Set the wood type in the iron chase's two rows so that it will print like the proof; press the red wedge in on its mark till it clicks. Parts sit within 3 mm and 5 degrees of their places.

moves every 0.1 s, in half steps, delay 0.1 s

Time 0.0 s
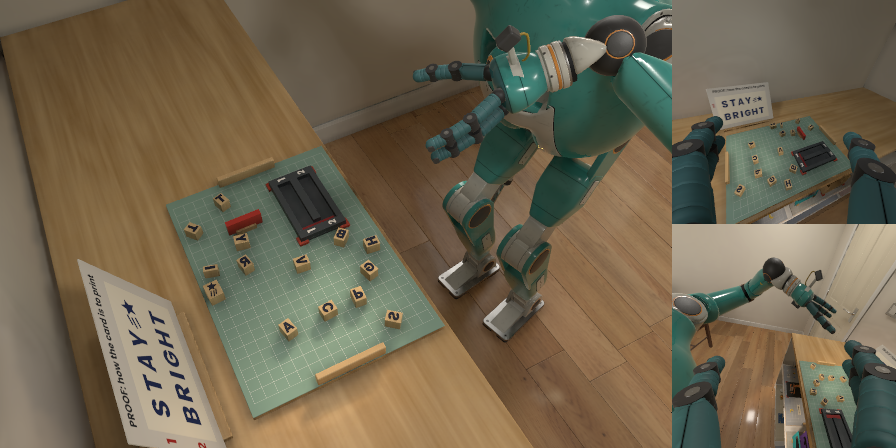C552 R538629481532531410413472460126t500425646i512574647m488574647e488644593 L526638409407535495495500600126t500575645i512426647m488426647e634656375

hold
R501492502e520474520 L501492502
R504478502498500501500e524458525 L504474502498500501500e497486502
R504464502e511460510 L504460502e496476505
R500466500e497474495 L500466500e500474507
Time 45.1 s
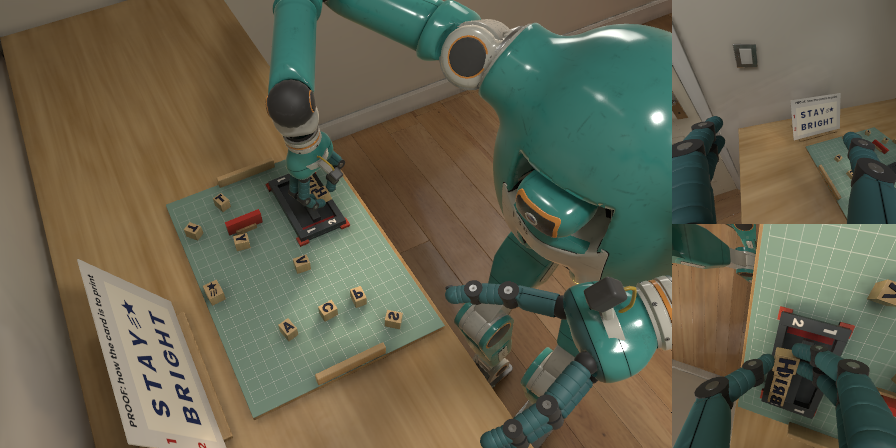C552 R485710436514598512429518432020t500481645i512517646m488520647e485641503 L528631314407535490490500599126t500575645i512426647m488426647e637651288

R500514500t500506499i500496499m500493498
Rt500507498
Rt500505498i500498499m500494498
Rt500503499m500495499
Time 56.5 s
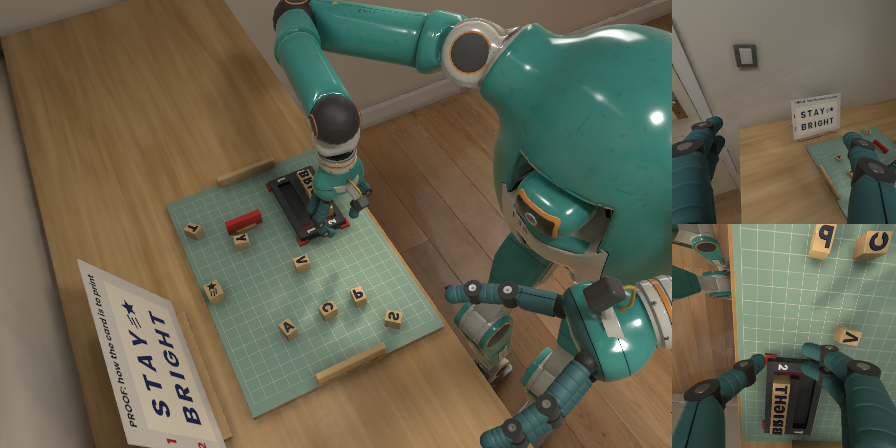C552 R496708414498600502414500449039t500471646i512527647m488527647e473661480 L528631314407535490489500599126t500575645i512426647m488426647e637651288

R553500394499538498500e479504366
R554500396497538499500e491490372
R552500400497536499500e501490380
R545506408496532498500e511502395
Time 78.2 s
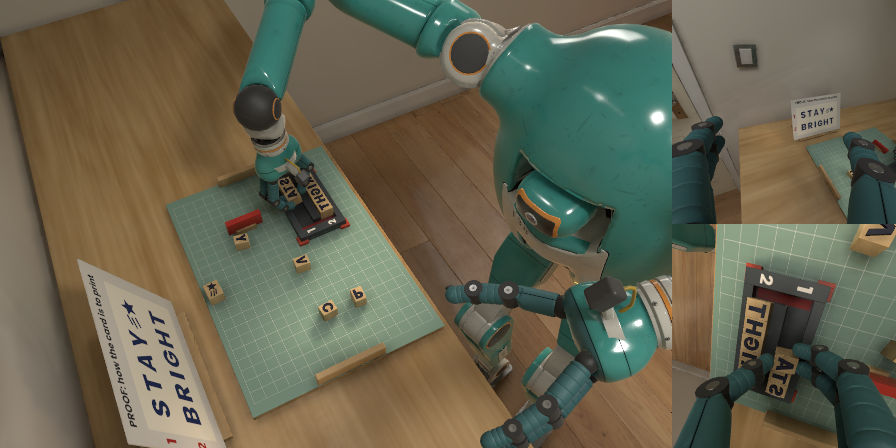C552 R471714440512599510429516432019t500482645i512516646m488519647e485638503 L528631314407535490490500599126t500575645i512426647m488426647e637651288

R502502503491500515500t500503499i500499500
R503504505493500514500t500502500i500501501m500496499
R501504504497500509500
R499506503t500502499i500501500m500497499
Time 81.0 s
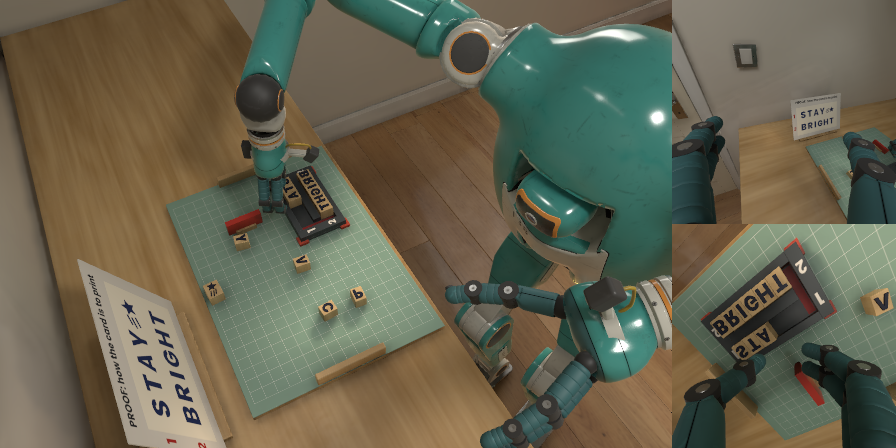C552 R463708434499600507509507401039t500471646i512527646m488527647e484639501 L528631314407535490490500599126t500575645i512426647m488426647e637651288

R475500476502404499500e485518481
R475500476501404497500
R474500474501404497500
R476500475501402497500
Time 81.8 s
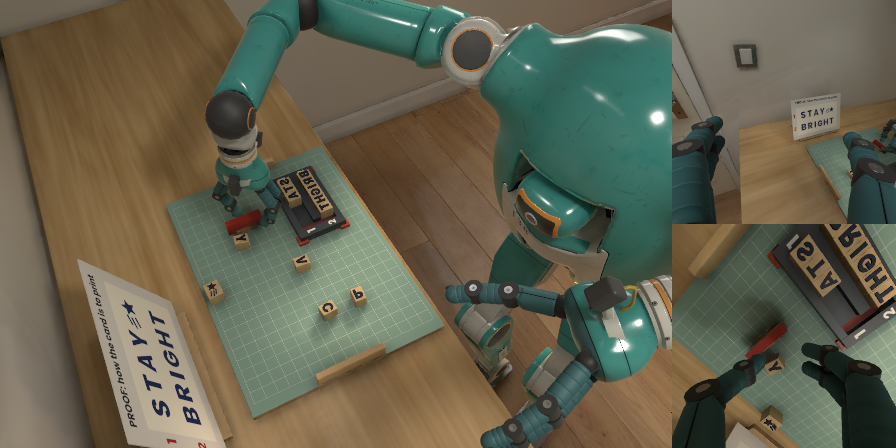C552 R452708423498600504600503498039t500471646i512527646m488527647e477649492 L528631314407535490490500599126t500575645i512426647m488426647e637651288

R476508478498412497500
R478512481499424498500e491512479
R485516488499446498500e494508483
R493518493499468498500e496508491
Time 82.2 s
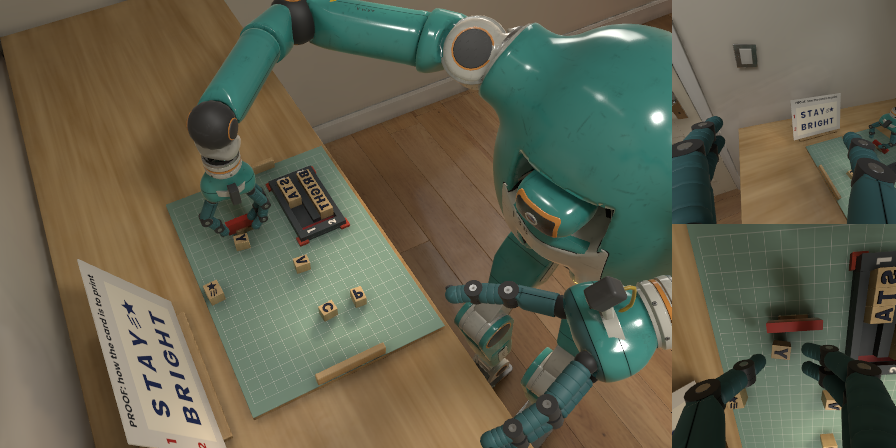C552 R448710419499600501586500551039t500471646i512527646m488527647e476652488 L528631314407535490489500599126t500575645i512426647m488426647e637651288

R498514497500486500500
R499504498500496500500
R500498500
hold
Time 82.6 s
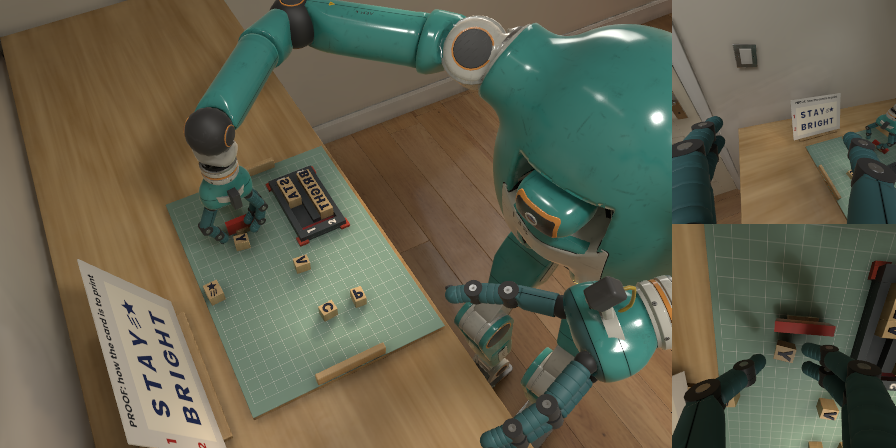C552 R447712418500600501582499557039t500471646i512527646m488527647e475652487 L528631314407535490490500599126t500575645i512426647m488426647e637651288

hold
hold
R498512501500504500500t500506500i500495500m500495500
R499526503500506500500
R501528502t500506500m500494500
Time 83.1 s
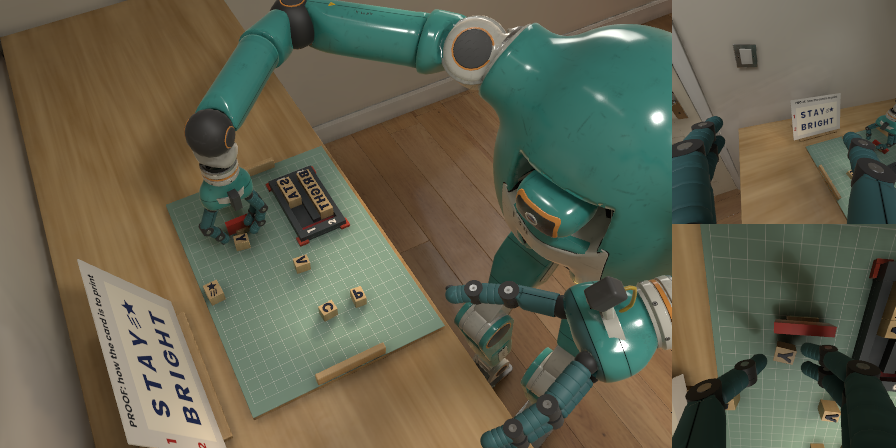C552 R447715419500600501584499555031t500476646i512524646m488524647e475653487 L528631314407535490490500599126t500575645i512426647m488426647e637651288

R500522500500502500500t500506500i500495500m500494500
R500514500i500495500
Rt500502499i500499500m500498499
R500502500t500507497i500496499m500494498
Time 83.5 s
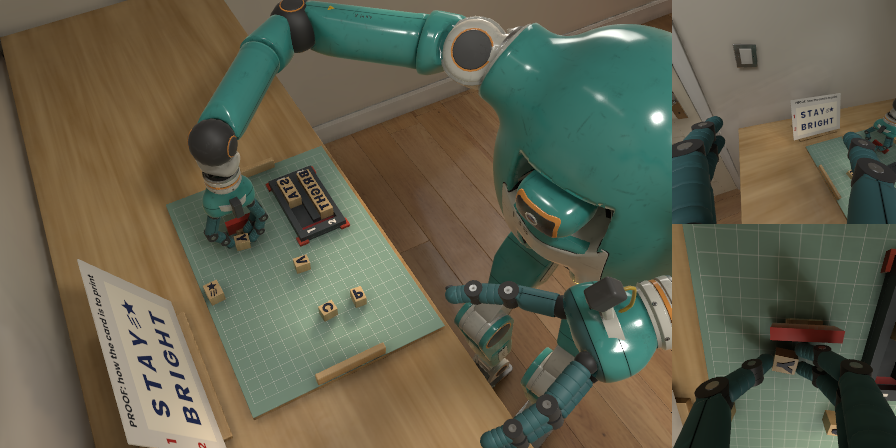C552 R447718419500600501584499554022t500480646i512519646m488520647e475655487 L528631314407535490490500599126t500575645i512426647m488426647e637651288

R500500500t500512495i500493497m500491496
R500488500t500512496m500490497
R500476500500502500500i500495498
R504464502500512500500m500487496
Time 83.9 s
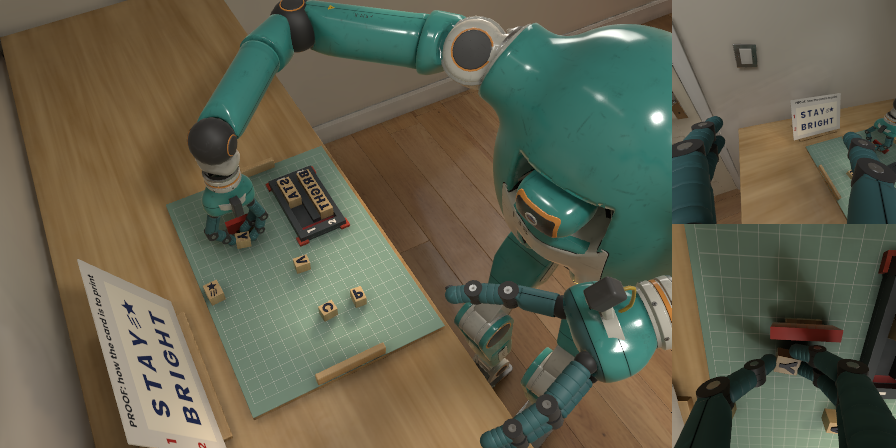C552 R447716419500600501584499553015t500485644i512513644m488521647e475654487 L528631314407535490490500599126t500575645i512426647m488426647e637651288

R509458506502526499500t500507498i500499500m500489497
R515460509502550496500t500505498i500500501m500490497
R522470512504572495500t500504499i500502501m500491497
R527486516507586496500t500502499i500503501m500492498
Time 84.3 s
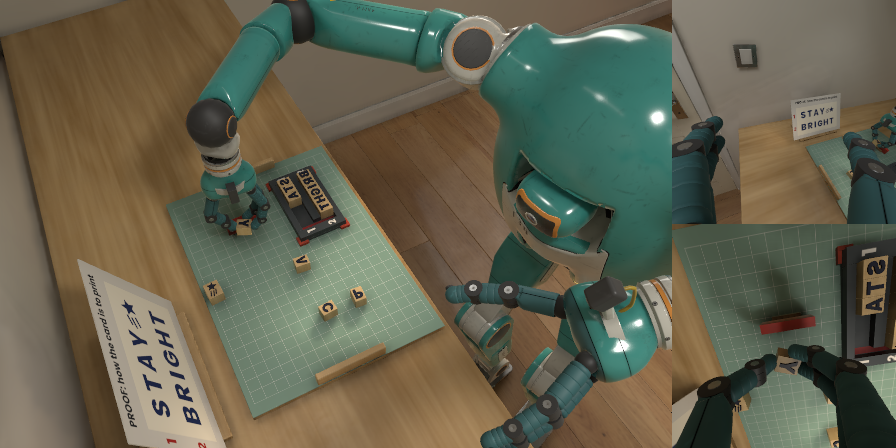C552 R451708420502600503598497521016t500484645i512513644m488521647e476650489 L528631314407535490490500599126t500575645i512426647m488426647e637651288

R528496518508594497500t500501500i500503501m500493498
R529500519508596497500i500503501
R528500518508596497500m500493498e508480516
R528500518509596499500m500494498
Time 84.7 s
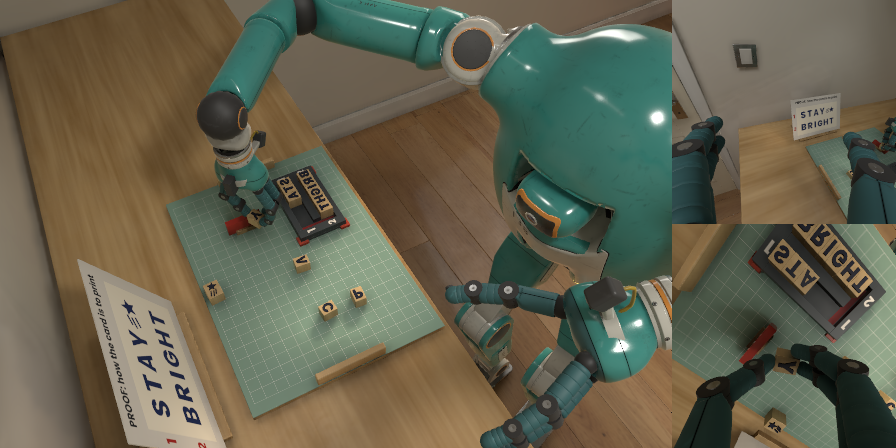C552 R457707425506600506587497451019t500482645i512516645m488520647e478647492 L528631314407535490490500599126t500575645i512426647m488426647e637651288

R530500516509594499500m500495499
R530502516512594500500i500501500
R528500518513594501500t500502499
R529500519513596501500
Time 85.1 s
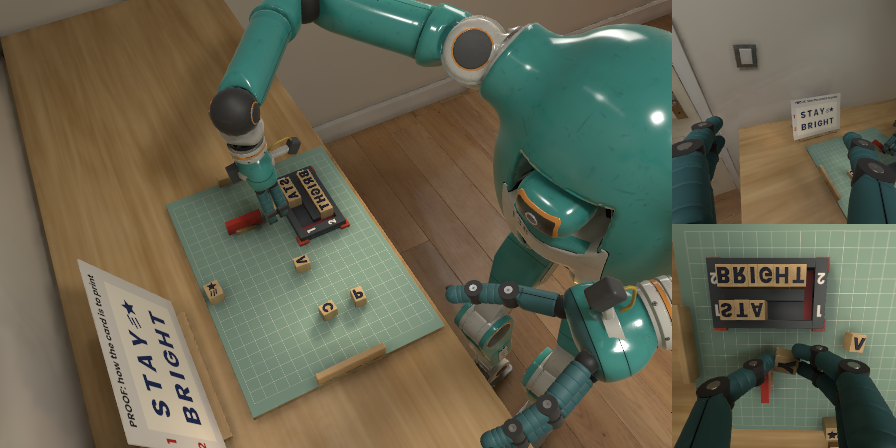C552 R464707428509599508534505406019t500482645i512517645m488520647e479644495 L528631314407535490490500599126t500575645i512426647m488426647e637651288

R528500518513596501500
R528502518514596503500t500504499m500494498
R528502518515592505500t500506498i500498500m500493498
R527500516515584505500
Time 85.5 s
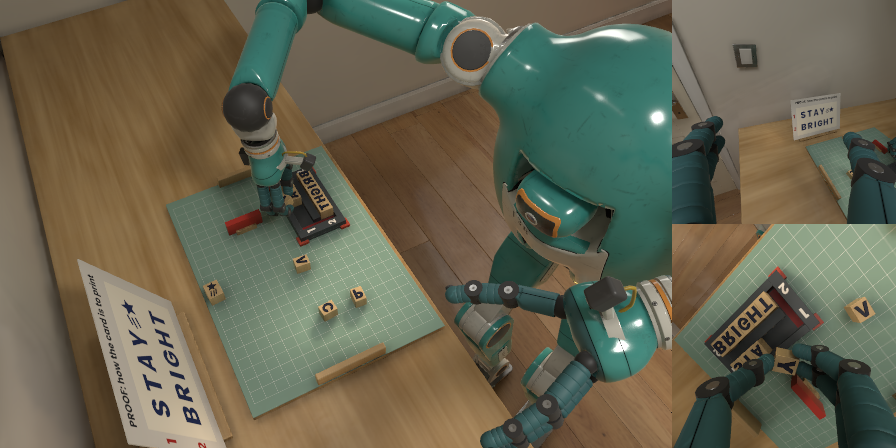C552 R470707432513599511464515408019t500482645i512517645m488519647e481641498 L528631314407535490490500599126t500575645i512426647m488426647e637651288

R523500514512572504500
R515508509509552503500t500505499
R509516506507532503500t500504499i500501500m500494498
R504522502503516501500t500503499m500495498
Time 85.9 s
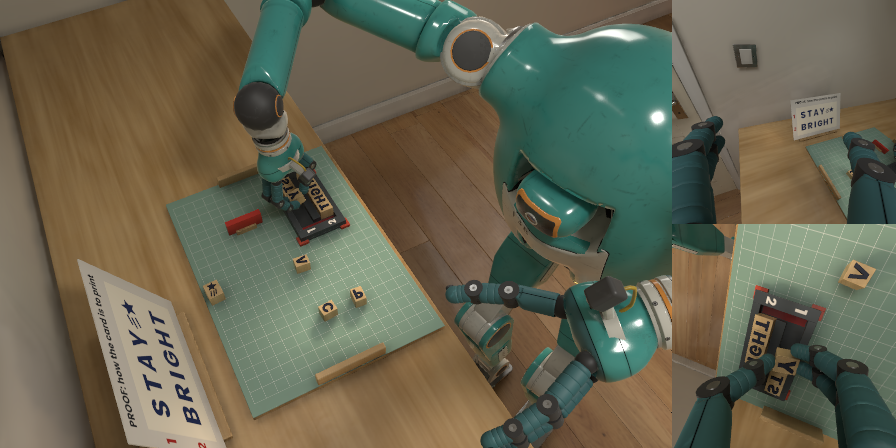C552 R474709434514598513430519431018t500482645i512515645m488520647e482640500 L528631314407535490490500599126t500575645i512426647m488426647e637651288

R500522500t500502500i500502501m500495499
R500514500t500501500i500502501m500496499
hold
R500500500i500502500
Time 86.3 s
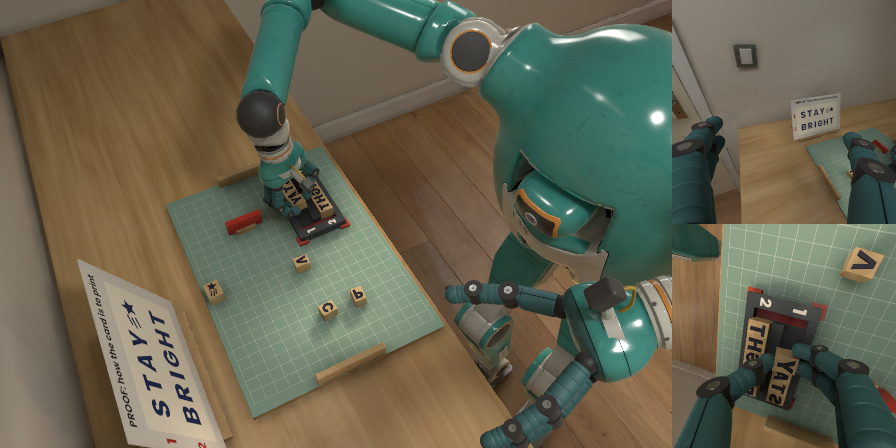C552 R474712435515598512428519433020t500481646i512518646m488520647e482642499 L528631314407535490490500599126t500575645i512426647m488426647e637651288

Rt500501499m500497499
hold
hold
Rt500504499i500499500m500495499
Rt500508498i500496499m500493498
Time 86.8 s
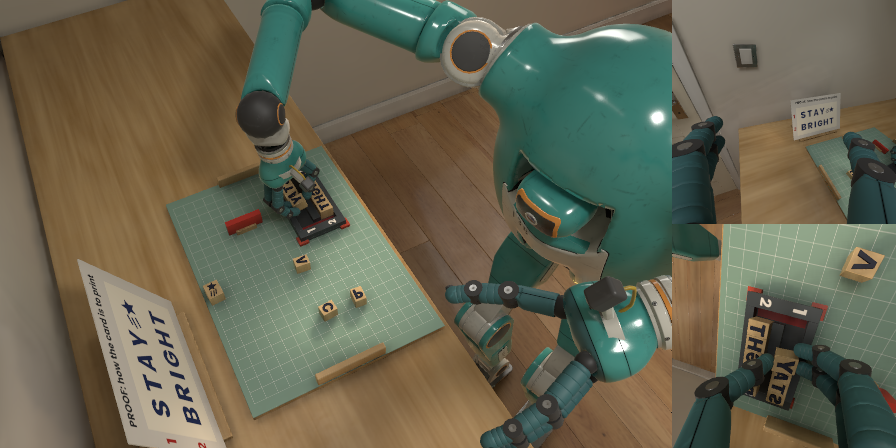C552 R474712435515598512429519433021t500481646i512519646m488519647e482642499 L528631314407535490490500599126t500575645i512426647m488426647e637651288

Rt500510497i500494499m500491498
R499506503t500507498i500496499
R498510504497502499500t500504499i500499500m500493498
R498510504t500502499i500502500m500494498
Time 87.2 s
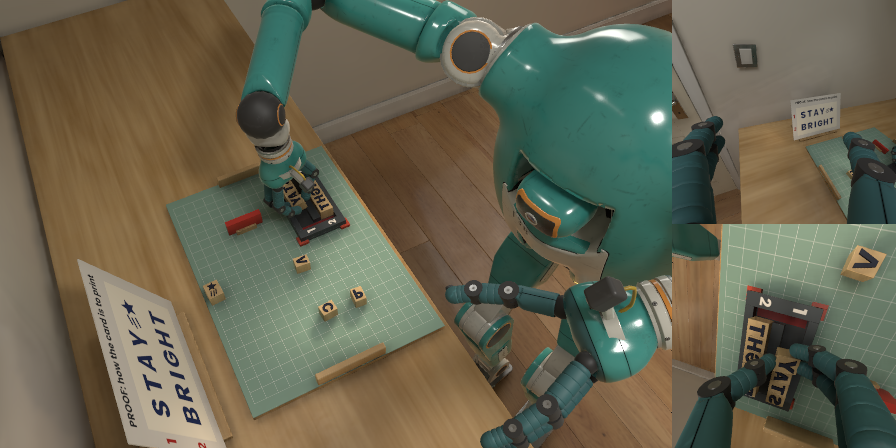C552 R474713435515598512428519433017t500483645i512514645m488520647e482641500 L528631314407535490490500599126t500575645i512426647m488426647e637651288

R497506499t500501499
R496504498i500503501m500495499
R497502499498500501500t500501500m500496499
R501502502495498510500t500502500
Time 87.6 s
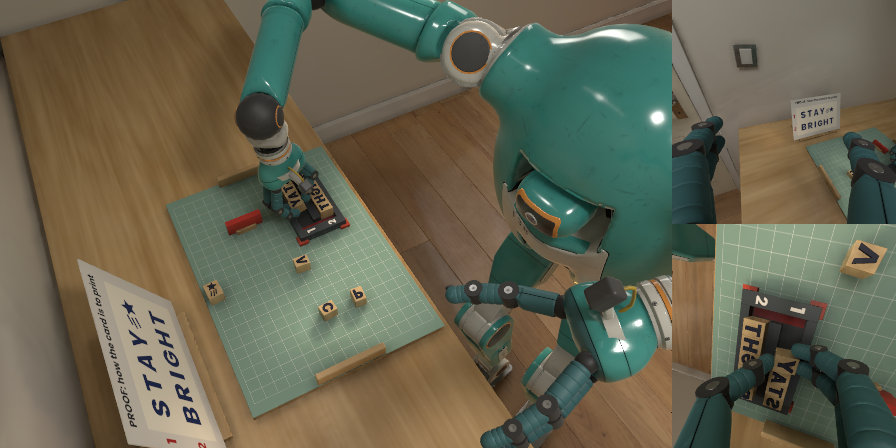C552 R473714435515598510428518433020t500481645i512517646m488520647e482642500 L528631314407535490490500599126t500575645i512426647m488426647e637651288

R502502503492498517500
R502502503493500514500i500501500
R501504504495502508500m500497499
R501506504498500504500t500502499i500501500
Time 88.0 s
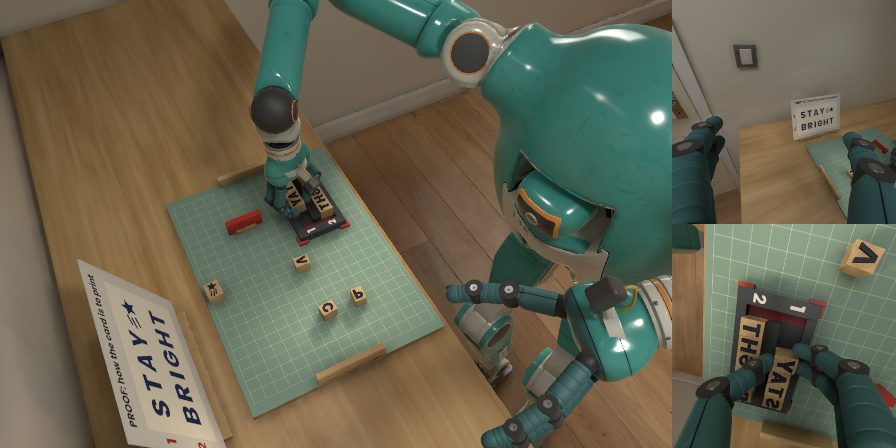C552 R473715436505600506427508432020t500481646i512518646m488519647e485637503 L528631314407535490490500599126t500575645i512426647m488426647e637651288

R499504503i500501500
R499504503m500498499
R498504501
Rt500503499m500496499
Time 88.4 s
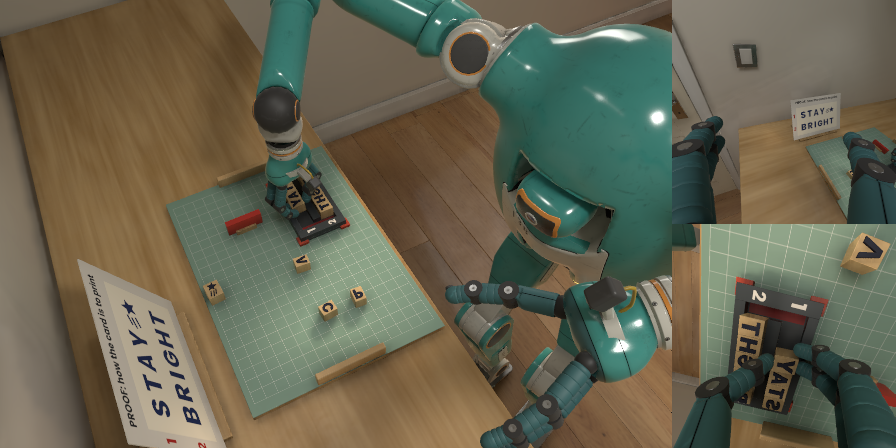C552 R473716436504600505427507432021t500481646i512519646m488519647e486637504 L528631314407535490490500599126t500575645i512426647m488426647e637651288

R500502500t500505499i500498500m500495499
Rt500507498i500497499m500494498
hold
Rt500504499m500496499
Rt500501500i500501501m500499500
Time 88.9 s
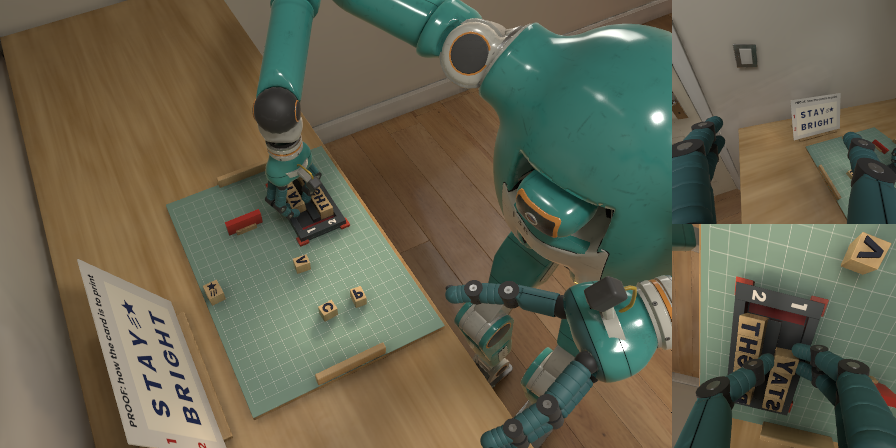C552 R473716436504600506427507432019t500482646i512516645m488519647e486637504 L528631314407535490490500599126t500575645i512426647m488426647e637651288

R497500499t500499500i500502501m500501500
R497498499t500498500i500504501m500502500
R497496499t500497500i500505500m500504500
R499488498t500496500i500506500m500505500
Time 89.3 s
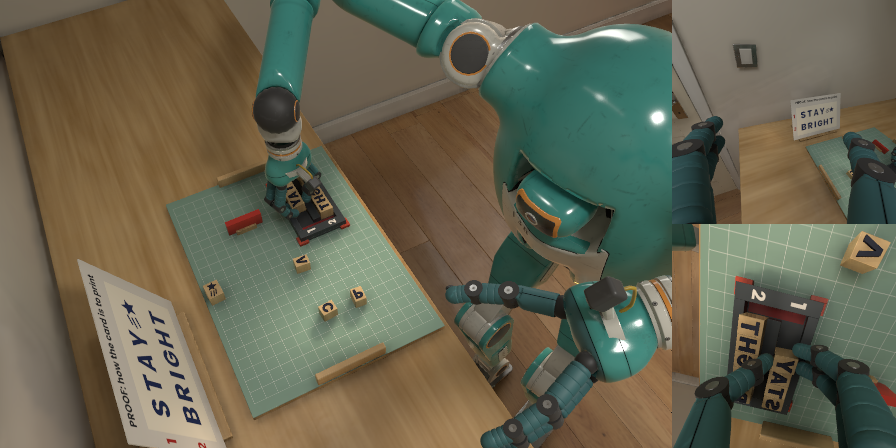C552 R473715436504600506427507432023t500479646i512519646m488520647e486637504 L528631314407535490490500599126t500575645i512426647m488426647e637651288

R500480500t500491499i500507500m500506500
R500472500t500493499i500506500m500505500
R499468498500498500500t500496500
R496476493500486500500
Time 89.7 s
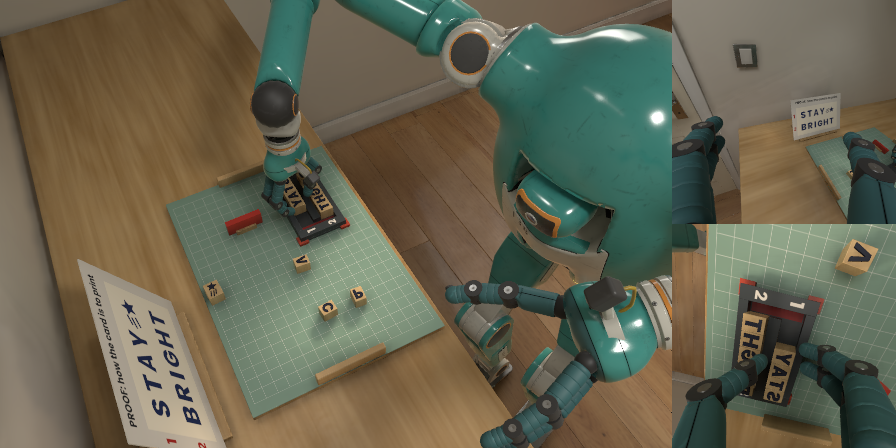C552 R473711436504600506427507432038t500471645i512526646m488527647e487635504 L528631314407535490490500599126t500575645i512426647m488426647e637651288

R489488483500470500500
R477496468502444499500
R466500455502420499500e464548456
R462502449501404497500e464544445
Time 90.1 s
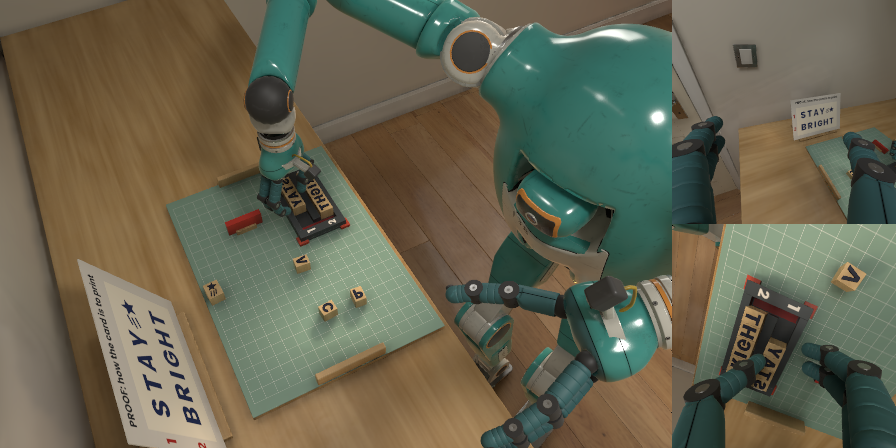C552 R469708431503600507453508412039t500471646i512527646m488527647e481642498 L528631314407535490490500599126t500575645i512426647m488426647e637651288

R460500445501396497500
R458500443501394497500
R457500442499392498500
R458500443499392498500
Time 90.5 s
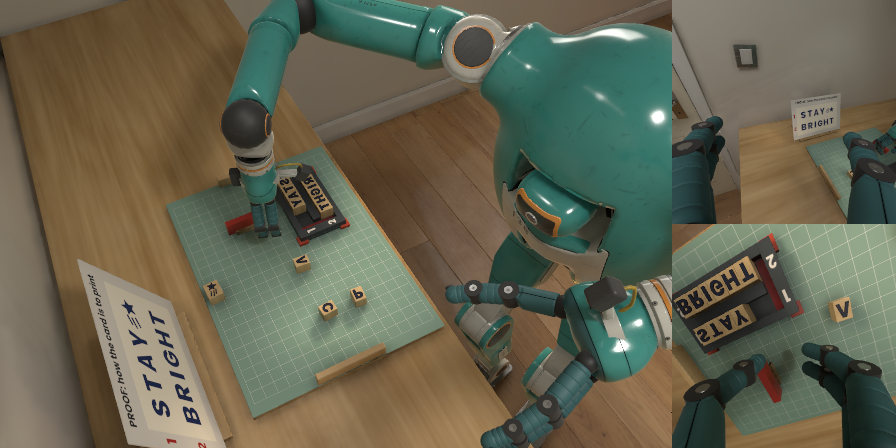C552 R460708419500600509529508405039t500471646i512527646m488527647e475651486 L528631314407535490489500599126t500575645i512426647m488426647e637651288

R458500446499392498500
R456500443498392497500
R458500443498394497500e487510444
R457502442496392498500e489506443
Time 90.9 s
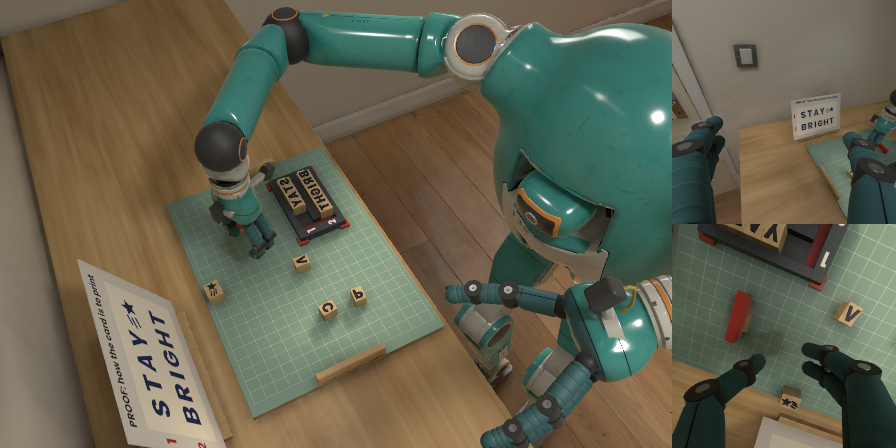C552 R450708406498600506589505455039t500471646i512527646m488527647e471655473 L528631314407535490489500599126t500575645i512426647m488426647e637651288

R457502445495394496500e493508445
R460506450495402496500e494508447
R467512457496416498500
R478516469499440498500
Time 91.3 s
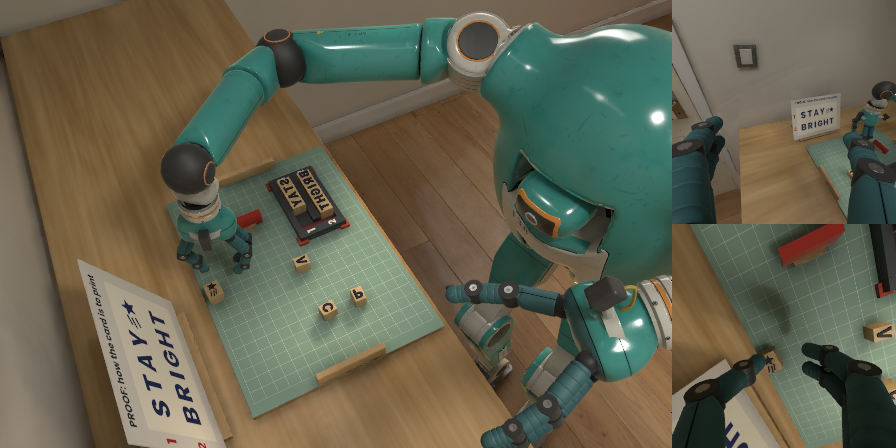C552 R441709395499600503596500528039t500471646i512527646m488527647e470657461 L528631314407535490490500599126t500575645i512426647m488426647e637651288

R485514481497464499500
R493512493497484499500
hold
hold
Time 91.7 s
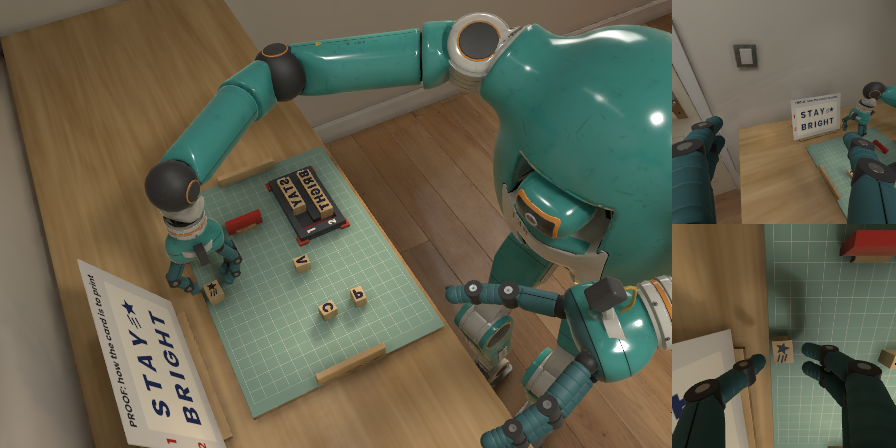C552 R438712391501600501587499550039t500471646i512527646m488527647e470658458 L528631314407535490490500599126t500575645i512426647m488426647e637651288

hold
hold
R501514502501498502500t500506500i500495500m500495500
R501526502501496502500
R500528500t500506500m500495500
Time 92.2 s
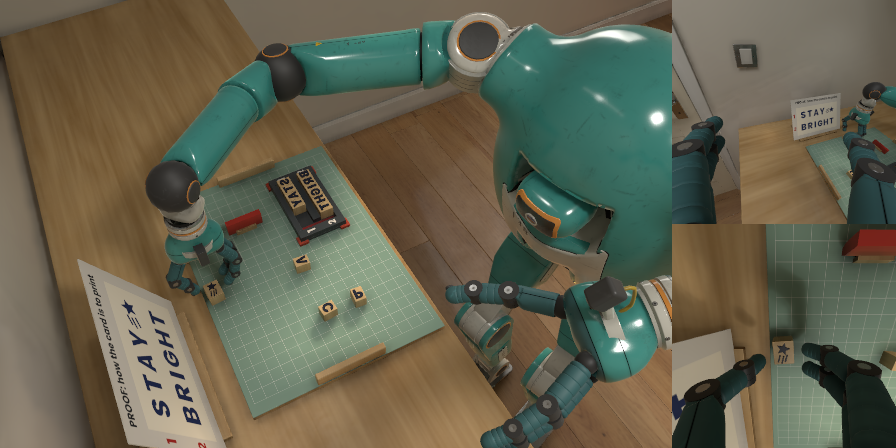C552 R438713391500600501586500550037t500472646i512526646m488527647e470658459 L528631314407535490490500599126t500575645i512426647m488426647e637651288

R499522498t500505500i500495500m500495500
R500514500t500502499i500500501m500499500
Rt500506498i500497499m500496499
Rt500511496i500492497m500492497
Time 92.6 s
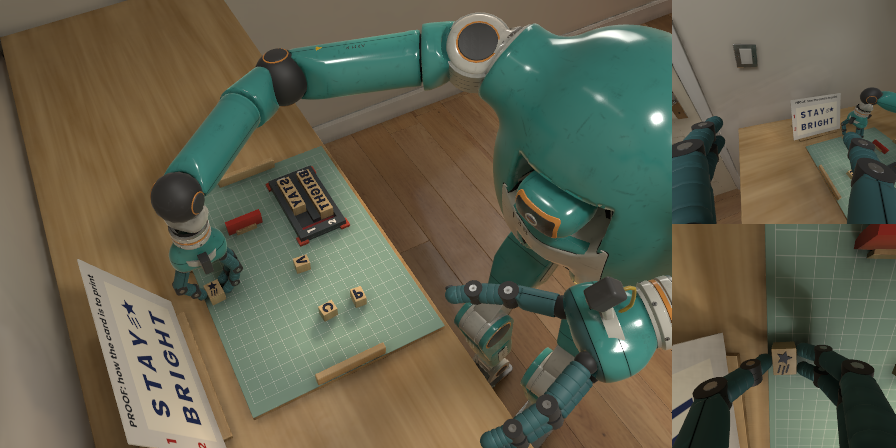C552 R438718391500600502586500551025t500479645i512522647m488521647e470661459 L528631314407535490490500599126t500575645i512426647m488426647e637651288

Rt500516494i500488496m500488496
R500490500i500488496m500488496
R501476502500502500500
R506462506500512500500
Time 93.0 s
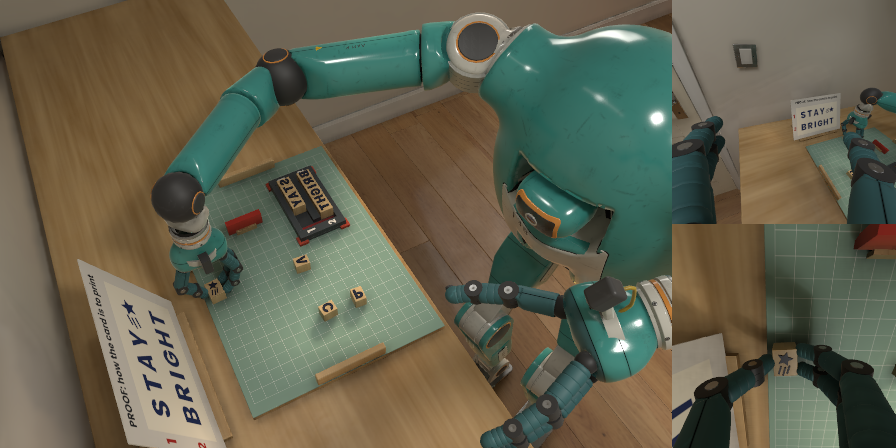C552 R439716391500600502586500551021t500482645i512520646m488520646e470660459 L528631314407535490490500599126t500575645i512426647m488426647e637651288

R512456511502528499500
R521460522503556498500
R531472533505580497500
R538486540507594496500
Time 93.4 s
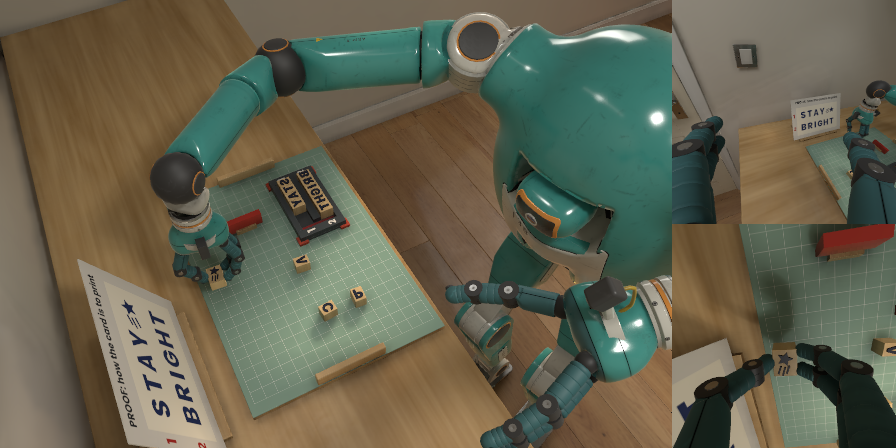C552 R442708395501600503598499522021t500482645i512520646m488520646e470657464 L528631314407535490490500599126t500575645i512426647m488426647e637651288

R541496540508600495500e503490538
R541500540509604496500e505488540
R539500541509604499500
R540502543509602499500
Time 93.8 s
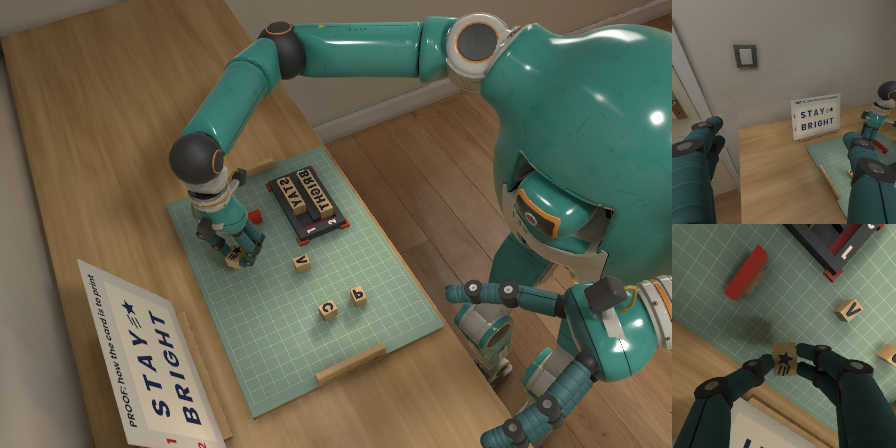C552 R451707404505600506586499449021t500482645i512520646m488520646e471655473 L528631314407535490490500599126t500575645i512426647m488426647e637651288

R542498542512604500500
R541500540512604500500
R542500542513604501500
R540500543514604503500
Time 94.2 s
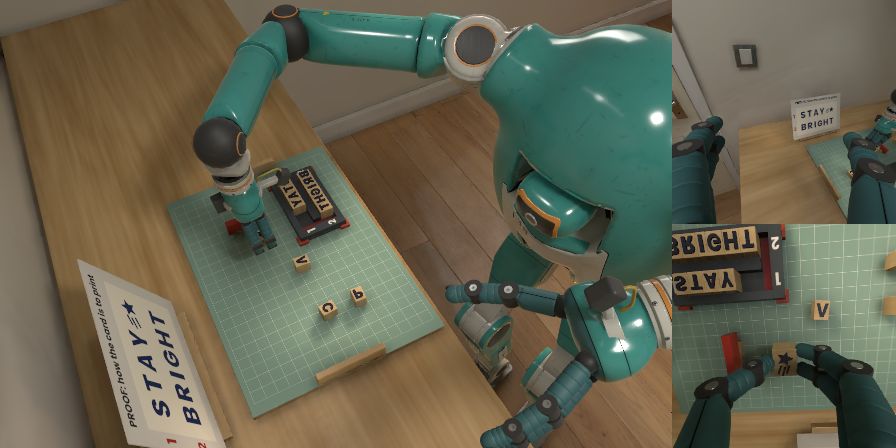C552 R460707413509599508525506403021t500482645i512520646m488520646e474652482 L528631314407535490490500599126t500575645i512426647m488426647e637651288

R540500543514604503500e516470542
R542500542515604505500
R541500540516602506500
R537502538515594505500
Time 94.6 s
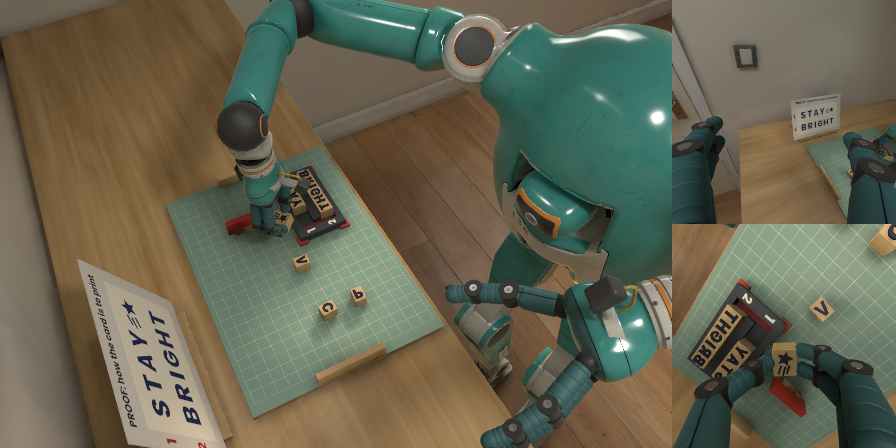C552 R470707423512599511450515415021t500482645i512520646m488520646e477646491 L528631314407535490490500599126t500575645i512426647m488426647e637651288

R531500533513580506500
R522508524509556503500
R513516513506534501500
R505522504503516501500
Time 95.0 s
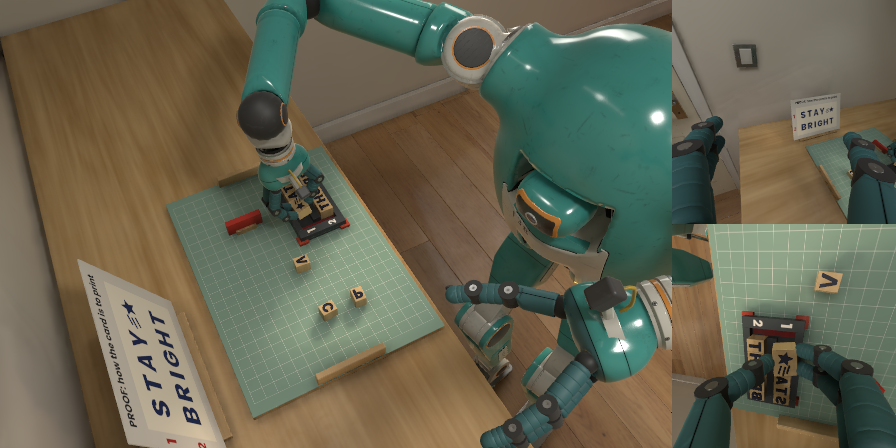C552 R476708429514598512414518452021t500482645i512520646m488520646e480643496 L528631314407535490490500599126t500575645i512426647m488426647e637651288

R501524502
R500514500
R500504500
hold
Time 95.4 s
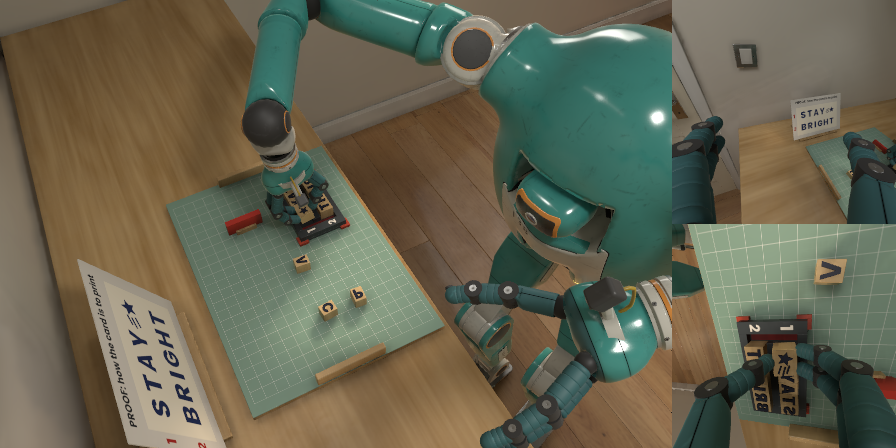C552 R476712429514598512412518456021t500482645i512520646m488520646e480644496 L528631314407535490490500599126t500575645i512426647m488426647e637651288

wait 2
R501506502501498502500
R499512503503496505500
R498512501
R497508499
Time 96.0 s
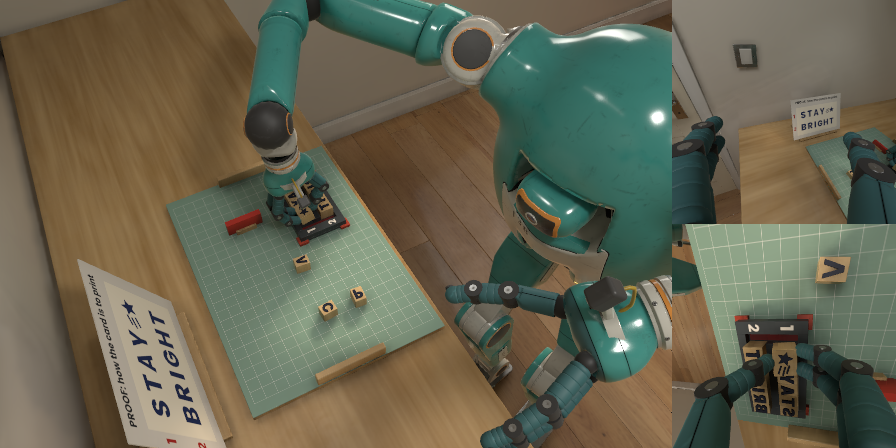C552 R476713430512598514412517455021t500482645i512520646m488520646e479645495 L528631314407535490490500599126t500575645i512426647m488426647e637651288

R496504498498500501500
R497500499498500504500
R500500500495500510500
R504502502491500515500
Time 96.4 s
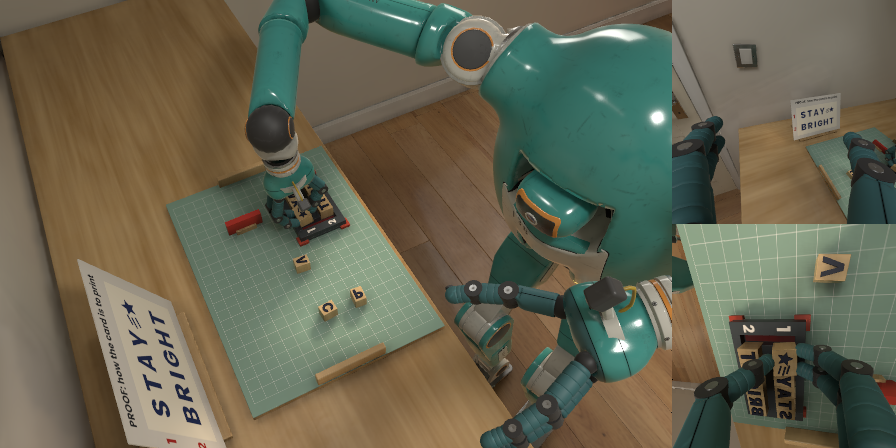C552 R475714429509599513412514454021t500482645i512520646m488519646e480645496 L528631314407535490490500599126t500575645i512426647m488426647e637651288

R502504503493500514500
R501504504497500509500
R499506506i500490497
hold
